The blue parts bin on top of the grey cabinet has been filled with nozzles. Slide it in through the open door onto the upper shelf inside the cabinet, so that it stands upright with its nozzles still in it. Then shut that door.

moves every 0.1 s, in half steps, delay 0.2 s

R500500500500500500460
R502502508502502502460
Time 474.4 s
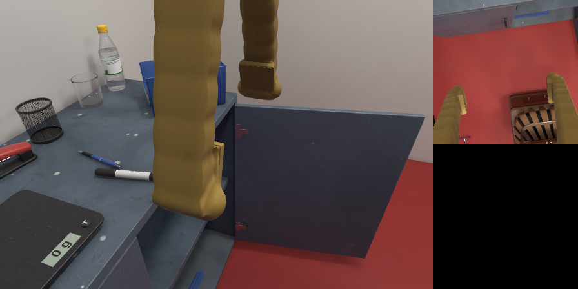C535 R504529296500600500536500593140

R506506520506504504460
R512512536512508508500
R514518554518510514460
R518524568522512518460
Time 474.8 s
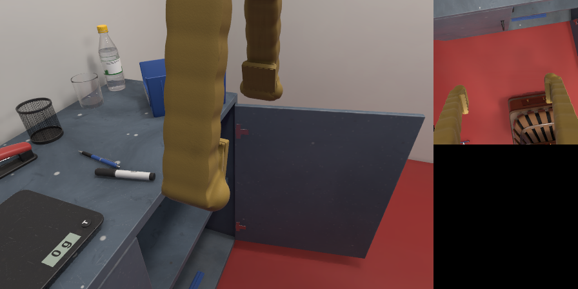C535 R505530300498600503538498592130

R522528580524514520460
R524530586522516522460
R524530590520514524460
R524530590520512524460
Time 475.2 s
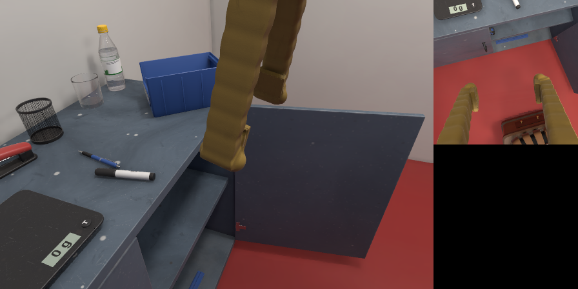C535 R509536315486597519548490587094

R526532592516512524464
R526532590512512524500
R526532590510512524500
R524530586506510522500
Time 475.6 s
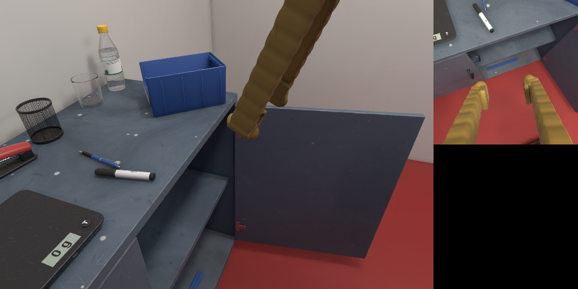C535 R514544336471591531558491581058

R522526576504508518500
R518520560502506514500
R512514542502506510500
R508508524502504506500
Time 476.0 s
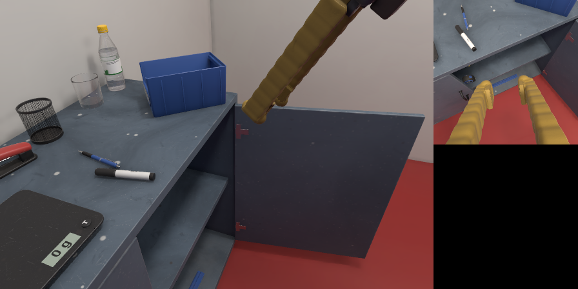C535 R519550353460585536564498577045

hold
hold
hold
R498498520502496502500
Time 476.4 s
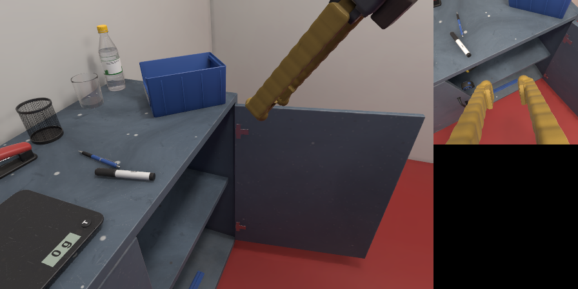C535 R520552358458583537566500575045

R494500542504490506500
R492500566506486510500
R490498586508482514500
R488498598508478514500
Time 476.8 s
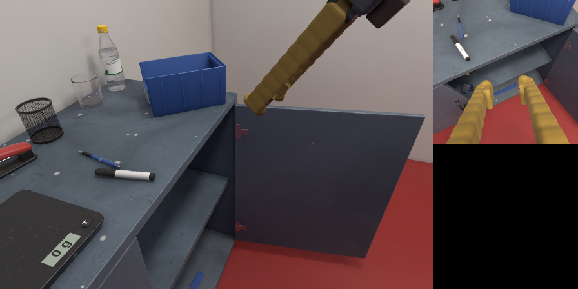C535 R519552364453581536562501579045

R488498604508476514500
R488494606506476514500
R488490606506476512500
R486490608506476512500
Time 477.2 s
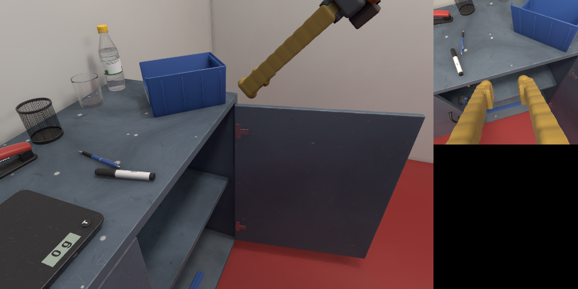C535 R517553388438573529545503589045

R484494608506474514500
R486496608506470514500
R486498608506470512500
R486500606504468512500
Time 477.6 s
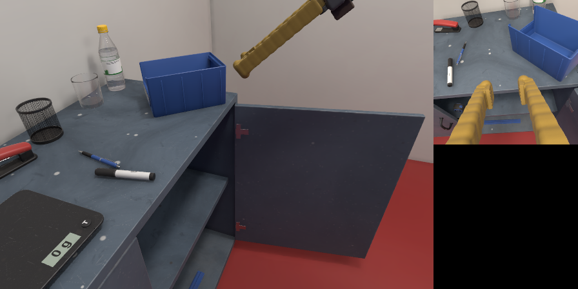C535 R514552412427566516524503597045

R488502604504466512500
R490502602506466510500
R488502598506466508500
R490502588506468508500
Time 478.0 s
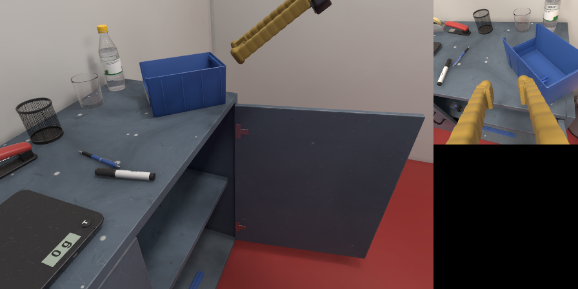C535 R511553435420560497497501600045

R492502578506470508500
R494500560506476506500
R496500540504484504500
R498500520502492502500
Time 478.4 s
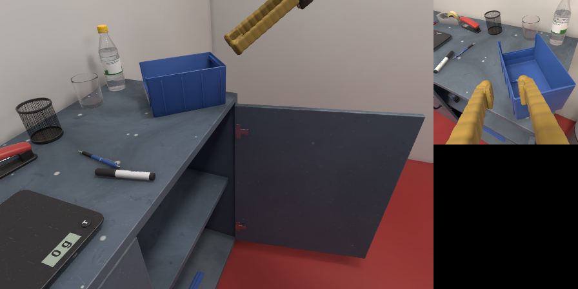C535 R509553451421558482476497597045

R498500506
hold
hold
R486510492500502500489
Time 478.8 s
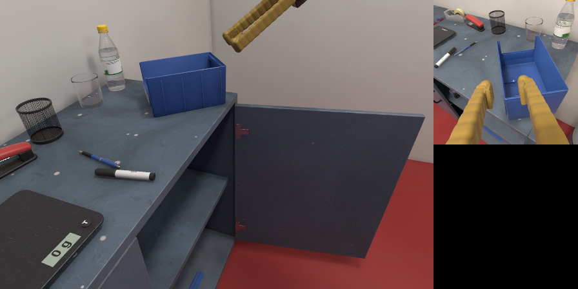C535 R509553455421557478470496595045

R468522486
R450534478
R438542472
R430550468
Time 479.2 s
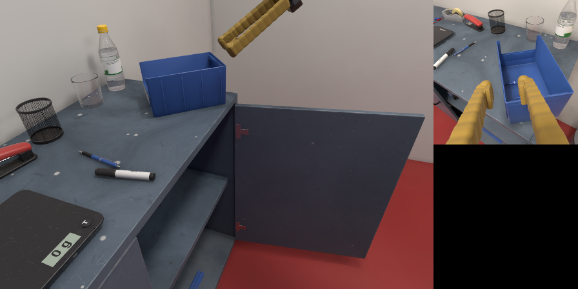C535 R502558452421557478471496596045

R428552470500502502500
R434548474
R444540480
R458532484
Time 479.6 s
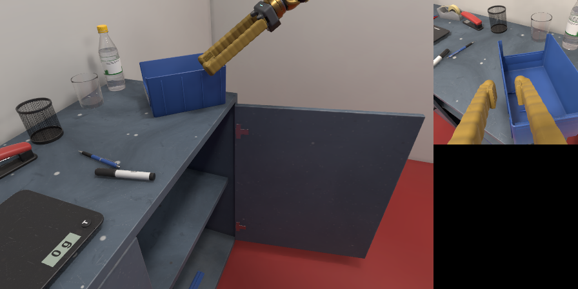C535 R488568446421557479471496596034

R466524486500502500466
R472520490
R478516492
R488510494
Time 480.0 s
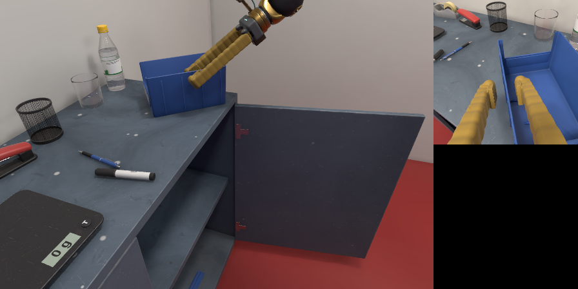C535 R479575443421557479472496596034

R496502498
hold
hold
hold
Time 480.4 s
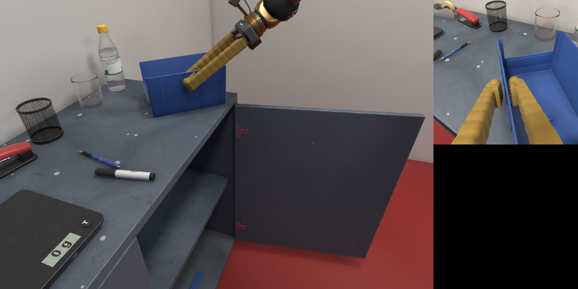C535 R477577442421557479472496596008

hold
R504486498500500500500
R508472496
R512458496
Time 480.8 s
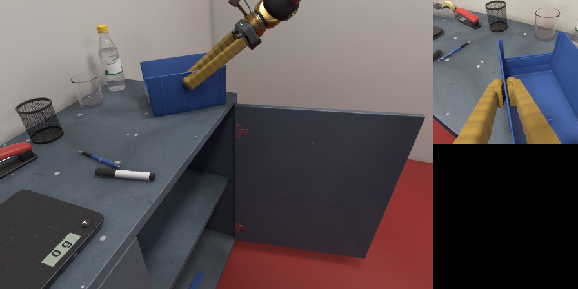C535 R477576442421557479472496596002

R514448496
R512456496
R508468496
R504482498
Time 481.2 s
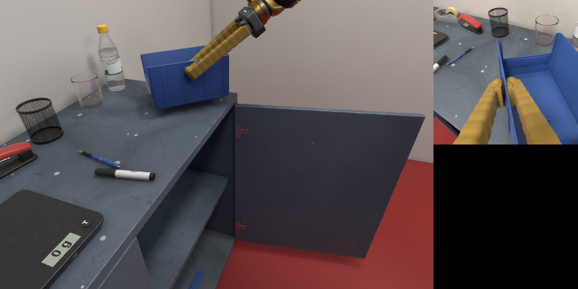C535 R480567441421558479472496596002

hold
R500498500502500502500
hold
hold
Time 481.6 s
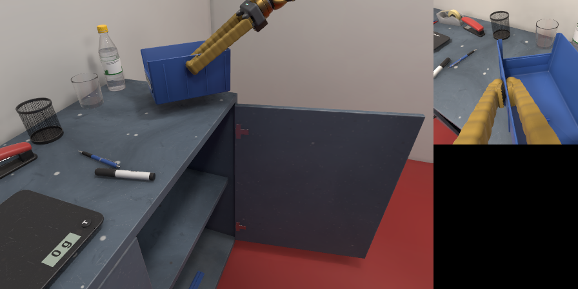C535 R480565441421557479472496596002

R516498494504500500500
R536496482504502502500
R556496468506504502500
R572496456506506502500
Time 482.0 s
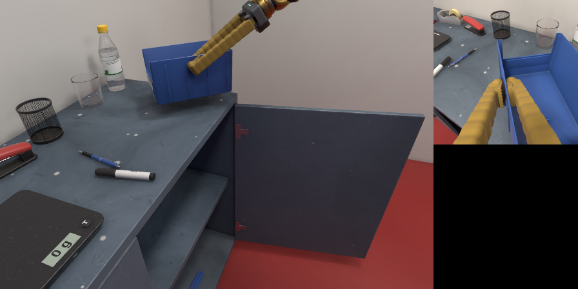C535 R482565440420557480472495596002

R578496442504508500500
R578496432502510498500
R574498426500512498500
R572498422500512498500
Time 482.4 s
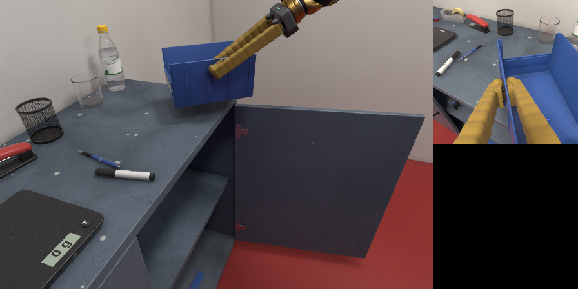C535 R500564427418556489481491598002

R572498420500512498500
R572498422500514498500
R572502422500514498500
R570508422500514498500
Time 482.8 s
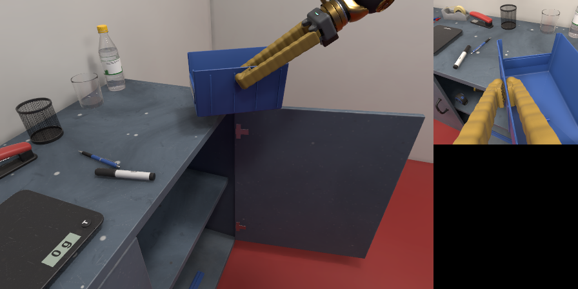C535 R515564411417555497491492599002

R564526426500514498500
R558546434500514498500
R542570450500514498500
R524590468500514498500
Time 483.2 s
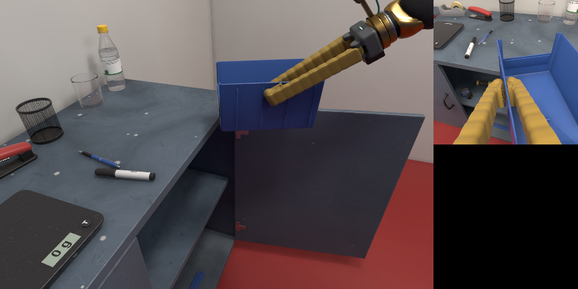C535 R530569395417556508504492600002

R506602488500512498500
R494602502500510500500
R486602510500508500500
R482602516502508498500
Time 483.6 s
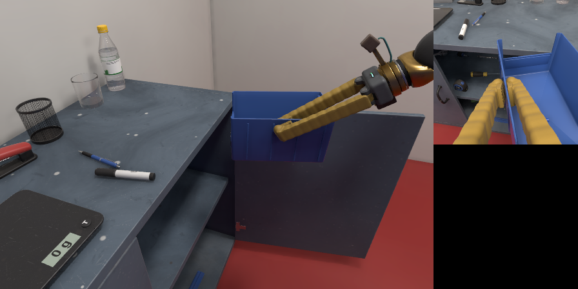C535 R534589390419556516514492599002

R480602518502508498500
R480600516500508498500
R480600516500508500500
R480600518502508500500
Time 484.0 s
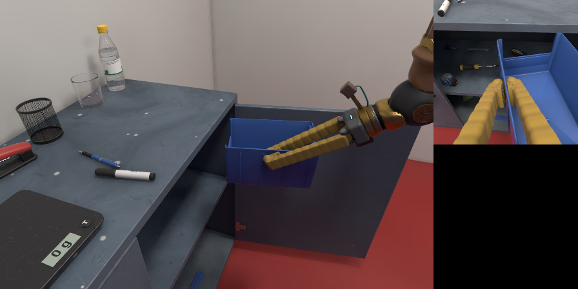C535 R530612393420556521520492598002

R480600518502508498500
R480600516500508498500
R480592516500508500500
R484580514502506500500
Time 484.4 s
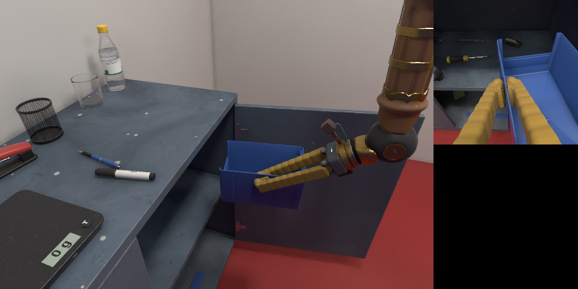C535 R525635397421556526526492596002

R490560510502504498500
R492540506502504498500
R496518502
hold
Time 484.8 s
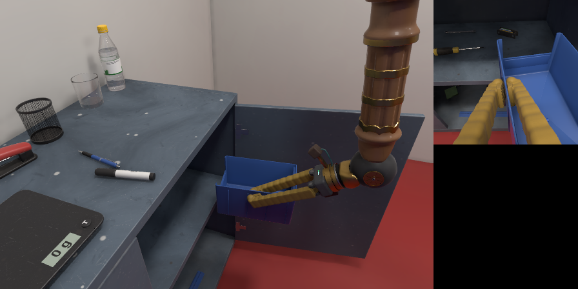C535 R522652400422556529529492595002

R500498500
hold
R498498502
R486504510502502500500
R470514520502506500500
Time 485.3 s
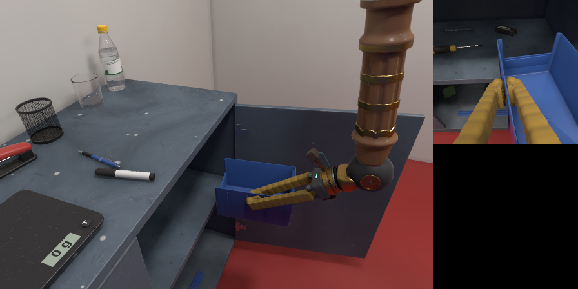C535 R521653400423556529530492595002

R450524534502508498500
R436530544500510498500
R428532550500512498500
R422530550502512498500
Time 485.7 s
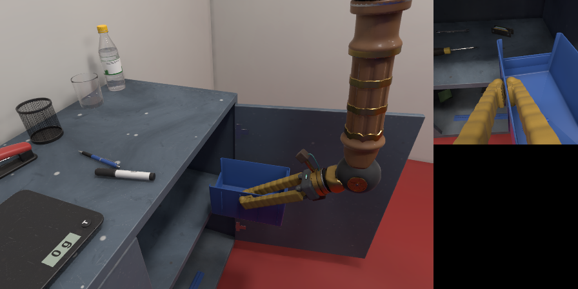C535 R514657405424556532534492594002

R420522546504510500500
R420514540504506500500
R420508536
R420504534502502500500
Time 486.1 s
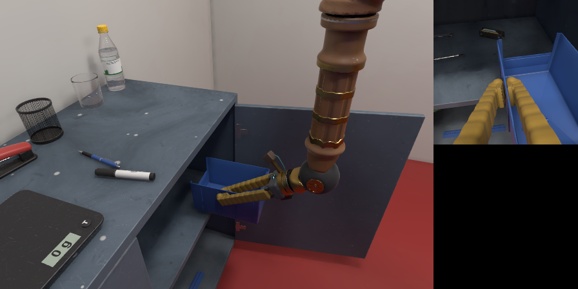C535 R497664416427557538541492591002

R418500532
R418498530
R422498530
R430500528
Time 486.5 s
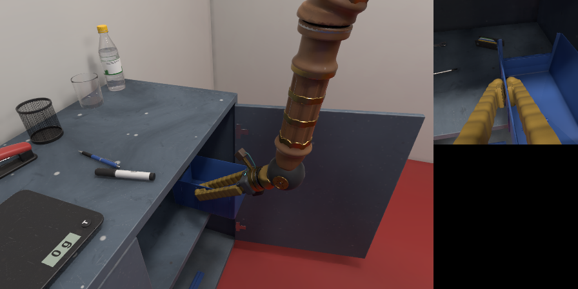C535 R479666423428557539542492590002

R438500524
R446500520
R456500516
R468504512
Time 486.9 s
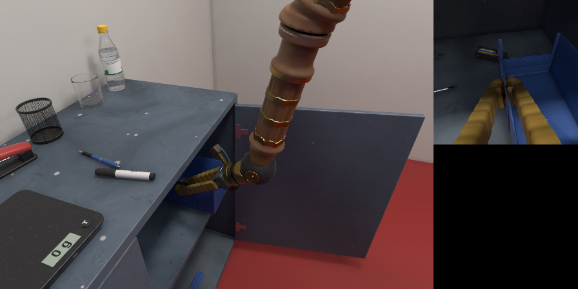C535 R463666430428557539542492590002

R482510508
R494514504
hold
hold
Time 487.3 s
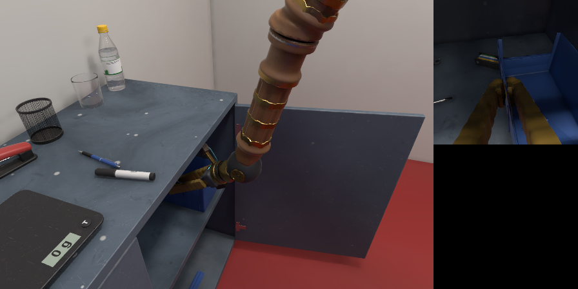C535 R455668433428557539542492590002

R500504498500500500525
hold
hold
hold
hold
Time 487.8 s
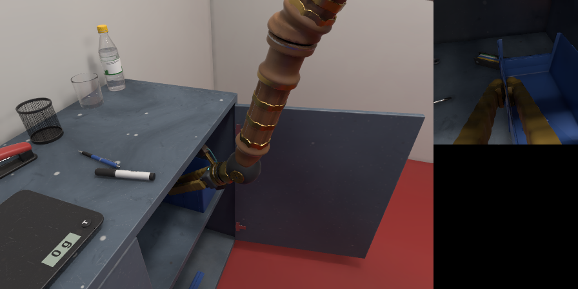C535 R455669433428557539542492590010

hold
hold
hold
R502496500
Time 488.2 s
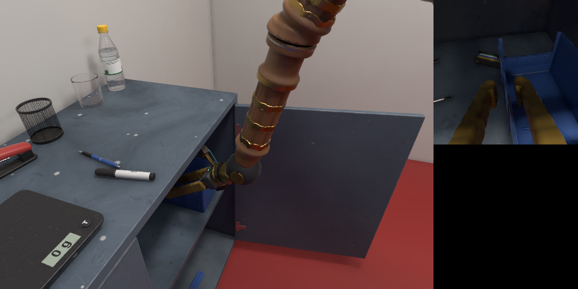C535 R455669433428557539542492590031

R514486496
R526472490
R536458486
R546450482
R556442478
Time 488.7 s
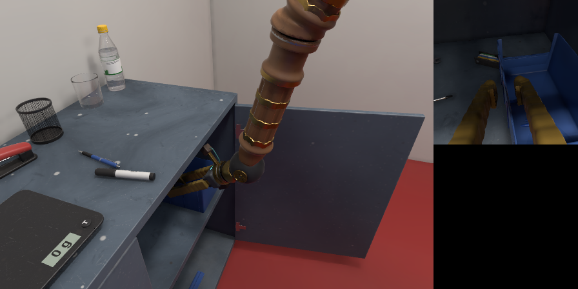C535 R459665431428557539542492590031

R564440474
R572440470498498500500
R580442466496496500500
R584446462494492500500
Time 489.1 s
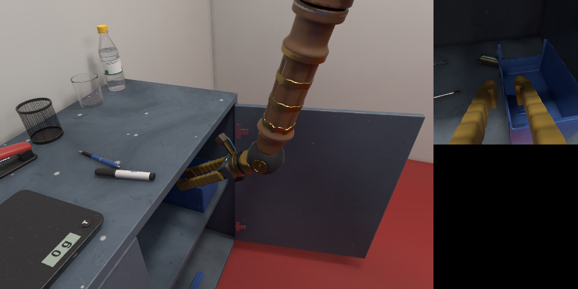C535 R470654427427557539542492590031

R586448460494488500500
R586450460494488502500
R586452460492488502500
R580456462492488502500
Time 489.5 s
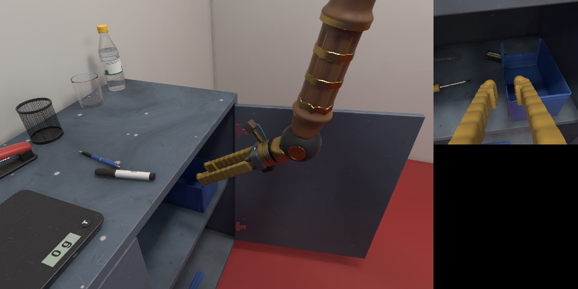C535 R488641418425557534538495593031

R570460468494490502500
R554470476
R536480482
R518490492
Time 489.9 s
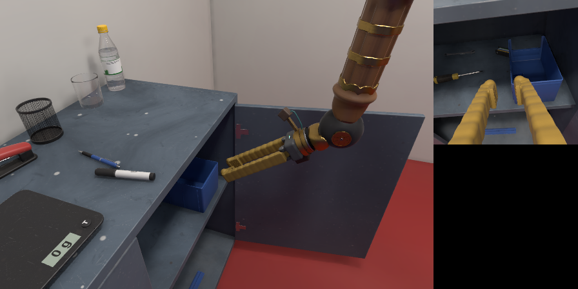C535 R508630409422557525530500595031

hold
hold
R516490506500496500469
R534480512500492500500
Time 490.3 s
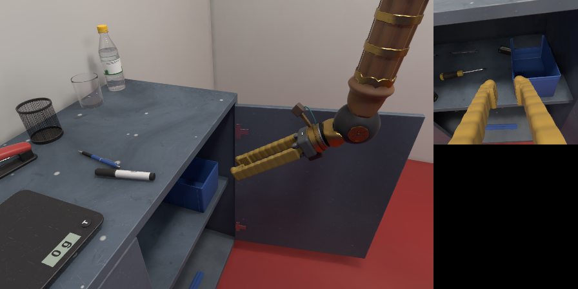C535 R511629408422557524530500595031

R554470518500488500500
R572462526500484500500
R584454530498482500500
R588452530498482498500
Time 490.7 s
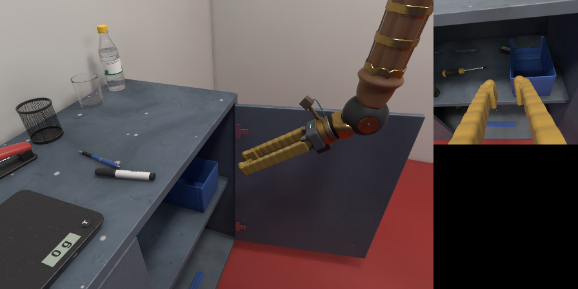C535 R520623411420557519523500597028

R590450532500480498500
R590450532500480500500
R590450532500480500500
R590450532500480498500
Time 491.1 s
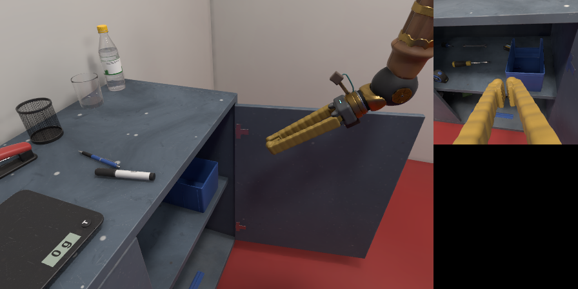C535 R540613418418557508509500600000

R590452532498480498500
R588452534498480500500
R586456540500480500500
R584460550500480498500
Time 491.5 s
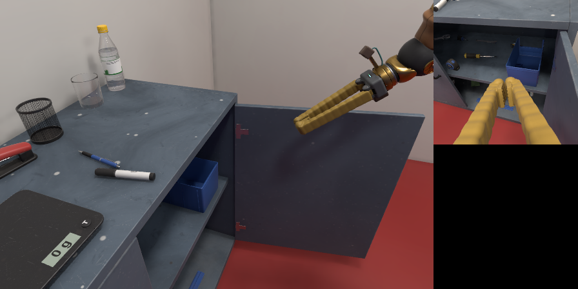C535 R558603424418557497496500600000

R578468564500480498500
R570476576500478500500
R560486586498478500500
R554494592498480500500
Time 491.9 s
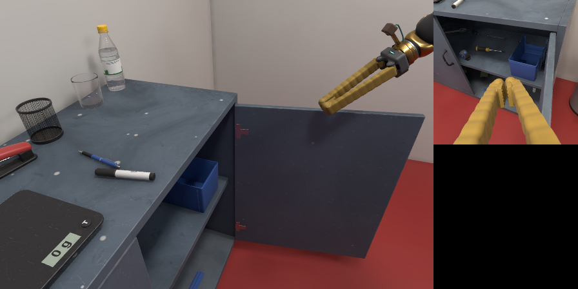C535 R577595435419557485482499598000

R550502592500482500500
R546512588502484500500
R534538566500488500500
R520564538500492500500
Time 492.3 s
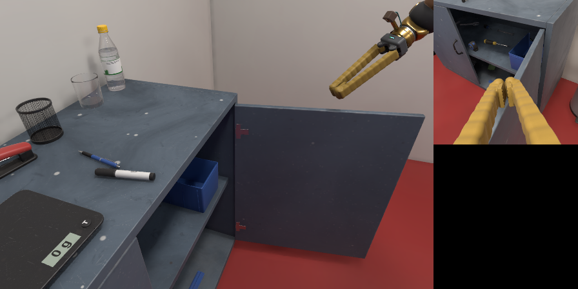C535 R590593455423557472466500594000

R508578512
R500580496502500500500
R496568486
R496552480
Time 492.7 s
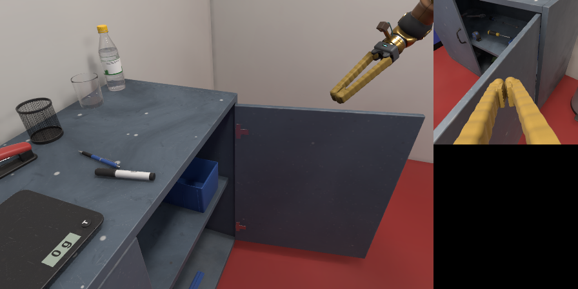C535 R595608464425557466459500591000

R496536478
R496526478
R498514486
R498504496
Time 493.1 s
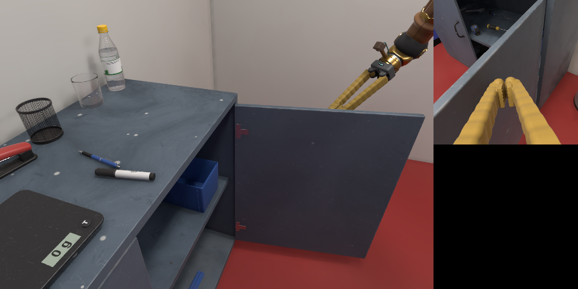C535 R594618461425557467460500591000

hold
hold
R498500488
R496500476
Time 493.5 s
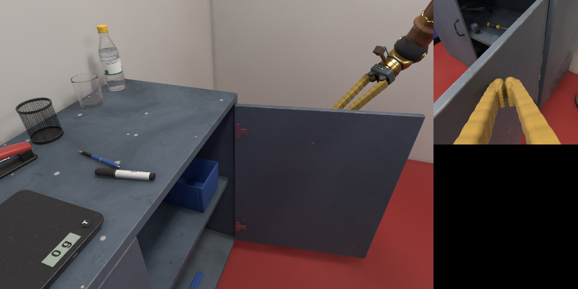C535 R594620459425557467460500592000

R494498468500502500500
R494498462500504500500
R492498452500506500500
R486500438500506500500
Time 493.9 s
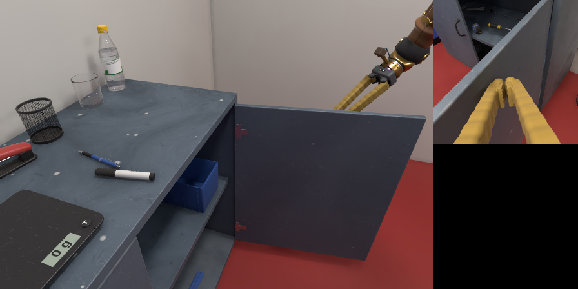C535 R593620454425557468461500592000

R478500422500508500500
R472498412498510500500
R462498406498512500500
R454500406500512500500
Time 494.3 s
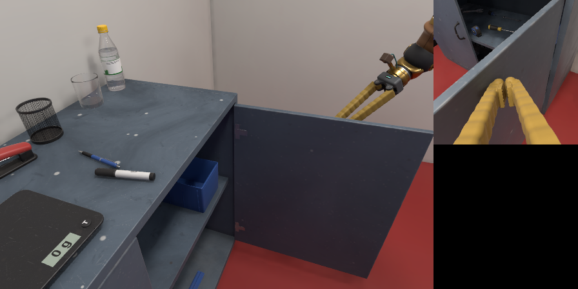C535 R590620441423557473466499594000

R450498410500510500500
R444500414498510500500
R436498418498512500500
R430498422500512500500
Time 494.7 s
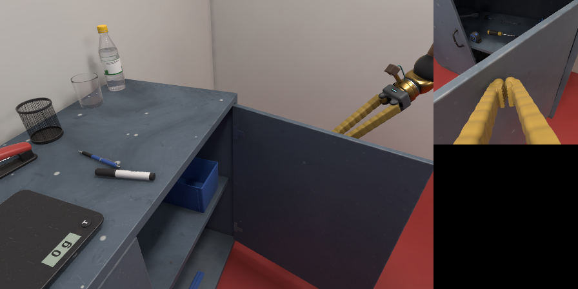C535 R580620421421557480475499597000

R426500428500510500500
R422500434498510502500
R416498440498512502500
R412498446500512502500
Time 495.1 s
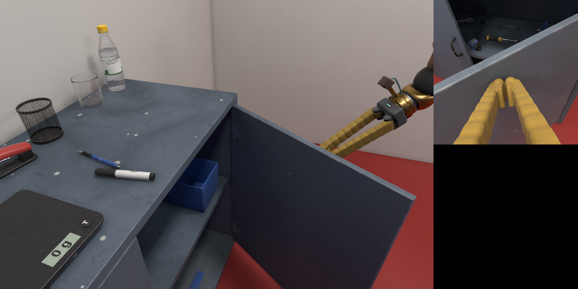C535 R565620403419558488485499599000

R410498452500512502500
R406498458500512502500
R406498466500512502500
R410498474500510502500
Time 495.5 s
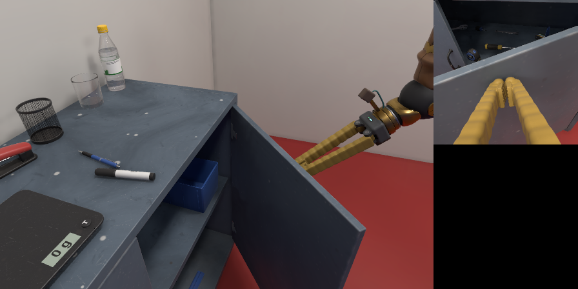C535 R545620391419558495494500600000

R414498480500510502500
R418498486500510502500
R424498492500508502500
R430498496500508502500
